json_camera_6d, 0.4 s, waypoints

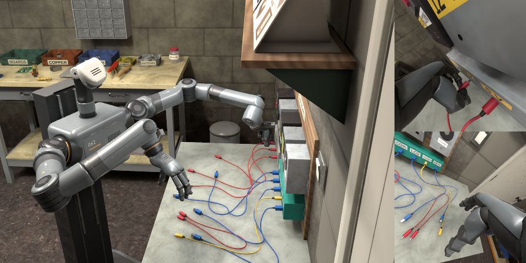R -80 192 1411, 3 89 45, 82 23 -52, 96, tips 17 -13 122, 29 106 123, 6 107 125, -18 107 121. L 329 59 1933, 18 89 42, -40 46 -79, 0, tips 28 -34 107, 25 -56 109, 6 -45 63, -14 -43 57. Base. Camera 1002, -3 -89 -45
{"right": {"position": [-0.080, 0.192, 1.411], "rotation": [0.568, -0.382, 0.729, 0.822, 0.234, -0.519], "gripper": 0.096, "thumb": [0.017, -0.013, 0.122], "index": [0.029, 0.106, 0.123], "middle": [0.006, 0.107, 0.125], "ring": [-0.018, 0.107, 0.121]}, "left": {"position": [0.329, 0.059, 1.933], "rotation": [0.899, 0.023, -0.437, -0.398, 0.461, -0.793], "gripper": 0.000, "thumb": [0.028, -0.034, 0.107], "index": [0.025, -0.056, 0.109], "middle": [0.006, -0.045, 0.063], "ring": [-0.014, -0.043, 0.057]}, "base": [0.000, 0.000, 0.000]}

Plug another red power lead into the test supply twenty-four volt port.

{"right": {"position": [-0.080, 0.192, 1.411], "rotation": [0.568, -0.382, 0.729, 0.822, 0.234, -0.519], "gripper": 0.096, "thumb": [0.017, -0.013, 0.122], "index": [0.029, 0.106, 0.124], "middle": [0.006, 0.107, 0.125], "ring": [-0.018, 0.107, 0.121]}, "left": {"position": [0.333, 0.059, 1.933], "rotation": [0.897, 0.013, -0.441, -0.398, 0.457, -0.795], "gripper": 0.000, "thumb": [0.029, -0.051, 0.098], "index": [0.024, -0.039, 0.097], "middle": [0.006, -0.045, 0.063], "ring": [-0.013, -0.043, 0.057]}, "base": [0.000, 0.000, 0.000]}
